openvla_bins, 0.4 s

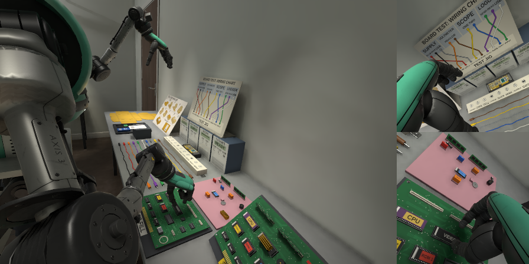R -65 242 626, -9 95 30, 90 -6 44, 11, tips 14 28 124, 15 65 125, 7 44 70, -10 41 62, -22 40 55. L -188 -327 872, -9 95 31, -82 10 -56, 96, tips 15 12 123, 21 -106 124, 4 -106 125, -13 -107 122, -28 -104 102. Base. Camera 478, 9 -95 -31

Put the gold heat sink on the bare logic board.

187 120 126 128 127 127 31 128 128 128 128 128 128 128 128 130 127 128 130 128 128 129 128 128 128 128 128 128 255 128 128 128 128 128 128 128 128 128 128 128 128 128 128 128 128 128 128
